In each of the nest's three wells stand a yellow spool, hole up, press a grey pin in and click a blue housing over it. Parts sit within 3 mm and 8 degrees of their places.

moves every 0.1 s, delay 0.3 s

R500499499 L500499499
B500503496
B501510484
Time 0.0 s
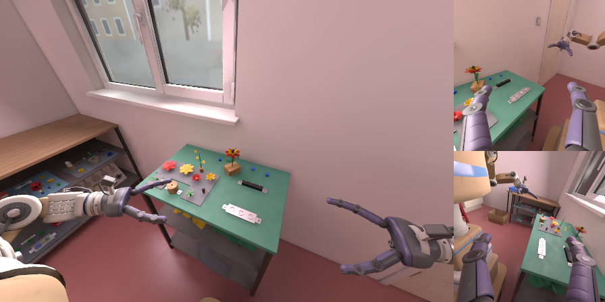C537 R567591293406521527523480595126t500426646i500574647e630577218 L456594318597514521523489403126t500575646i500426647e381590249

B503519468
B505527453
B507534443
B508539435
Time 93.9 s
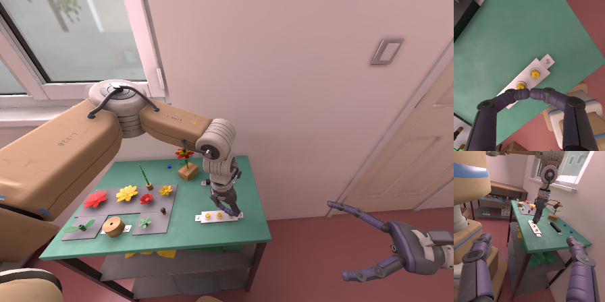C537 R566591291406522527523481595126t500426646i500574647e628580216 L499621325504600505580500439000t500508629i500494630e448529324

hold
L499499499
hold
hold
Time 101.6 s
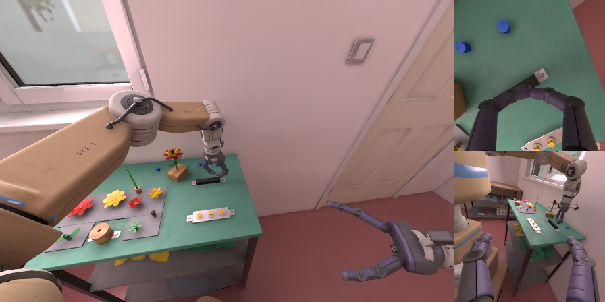C537 R566591291406521527523481595126t500426646i500574647e628580216 L489623369503600508594500465000t500508630i500495631e452535324

L484494452496503502500i500506497
L484496450496503502500e478489499
L483496449495502503500e482488498
L483497449495502503500t500496498e485492498
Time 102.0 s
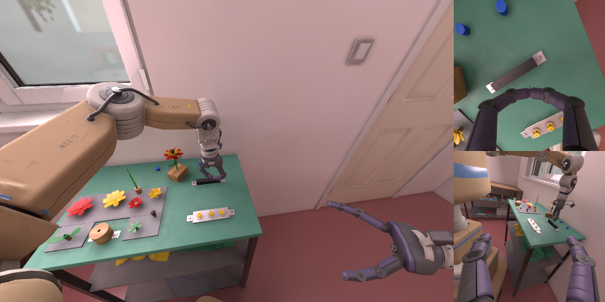C537 R566591291406521527523481595126t500426646i500574647e628580216 L485619358501600507593501463000t500508630i500495631e442530325

L485499454495502503500e489496499
L487502461496502503500e495495499
L491507472497502502500e501495499
L494510481i500506496
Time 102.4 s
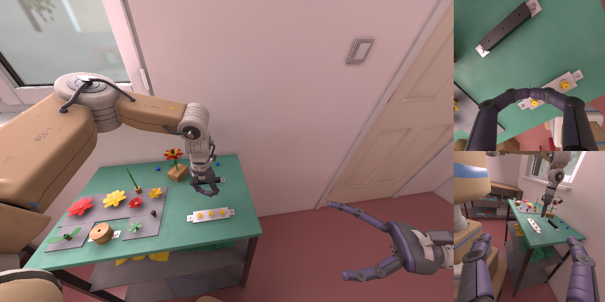C537 R566591291406521527523481595126t500426646i500574647e628580216 L479618338498600502591502460000t500508630i500495631e433526325

L497510490499500500500
L498508497
L499505500
hold
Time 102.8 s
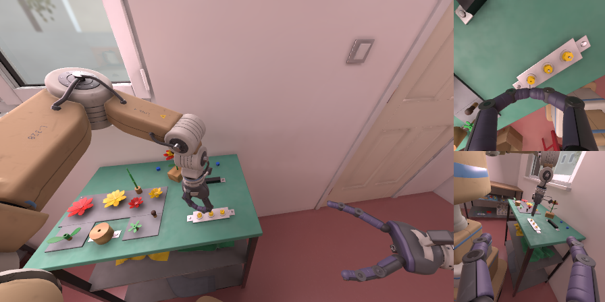C537 R566591291406521527523481595126t500426646i500574647e628580216 L475621325495600498590504457000t500507630i500495631e432525325

L499499499
hold
hold
hold
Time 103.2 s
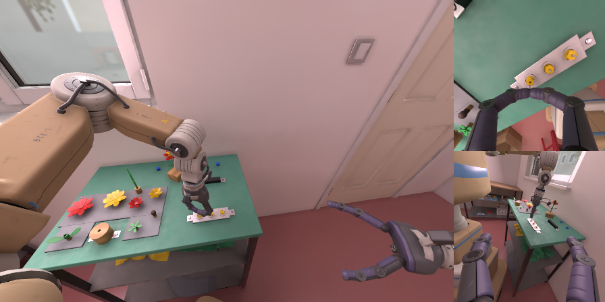C537 R566591291406521527523481595126t500426646i500574647e628580216 L475623324496600498590503457000t500507630i500495631e432527325

hold
hold
hold
L500499500
L501500501
L500501501
L499501500
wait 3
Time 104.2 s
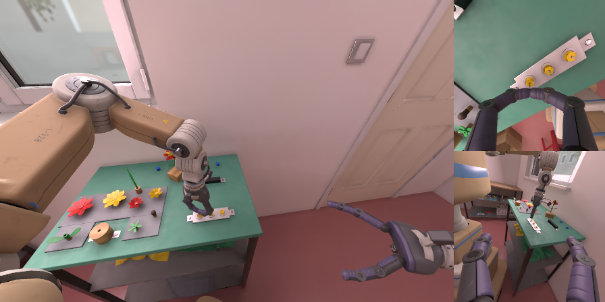C537 R566591291406521527523481595126t500426646i500574647e628580216 L475624325495600498590503457000t500507630i500495631e432527325

hold
hold
L500499500
hold
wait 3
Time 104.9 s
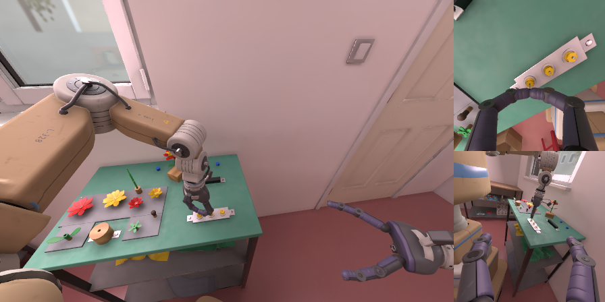C537 R566591291406521527523481595126t500426646i500574647e628580216 L476624325496600498590503457000t500507630i500495631e432527325

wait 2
L499500499
L499501499
L499501500
L499500500
Li500507495
Lt500495497i500508495
L499500499i500509494
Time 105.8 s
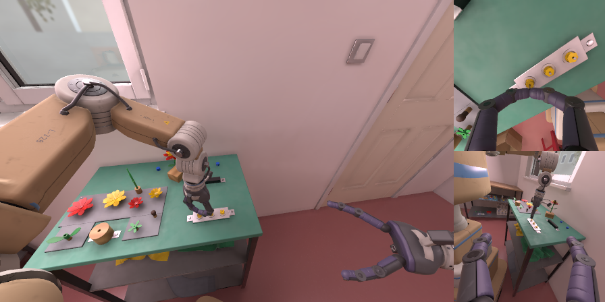C537 R566591291406521527523481595126t500426646i500574647e628580216 L476625325495600498590503457000t500507630i500495631e432527325

hold
Lt500494496i500510493
hold
hold
